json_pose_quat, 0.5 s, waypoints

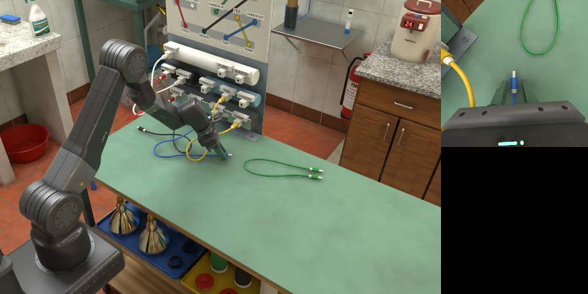R 696 -98 16, 33 -37 -87, -74 -67 0, 32. Base. Camera -306 -812 979, 65 47 -60, 60 -80 2
{"arm": {"position": [0.696, -0.098, 0.016], "rotation": [0.104, 0.883, -0.393, 0.235], "gripper": 0.032}, "base": [0.000, 0.000, 0.000]}

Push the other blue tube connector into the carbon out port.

{"arm": {"position": [0.695, -0.101, 0.023], "rotation": [0.103, 0.885, -0.387, 0.235], "gripper": 0.000}}
